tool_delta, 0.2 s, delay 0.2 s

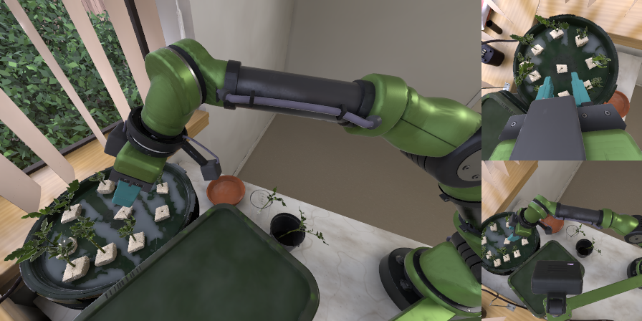R -189 233 188, -60 80 -1, -3 -1 100, 38. Camera 1253, 0 67 74, 100 0 0

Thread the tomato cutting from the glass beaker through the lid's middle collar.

R500500467500500500500
